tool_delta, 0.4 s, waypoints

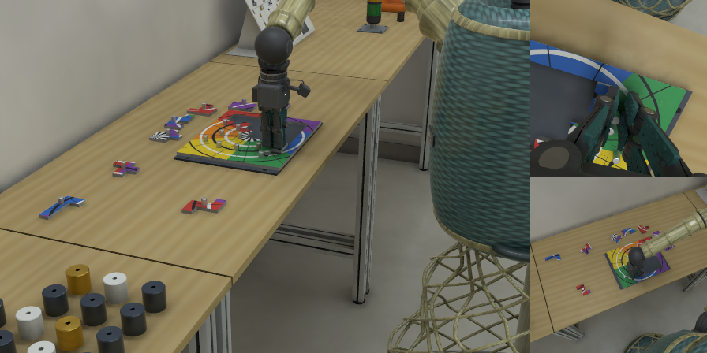R 15 701 1699, 0 100 -1, -35 -1 -94, 11. Base. Camera 747, 0 43 90, 100 1 0

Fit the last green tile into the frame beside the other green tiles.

R498500507500500501496 B500500500
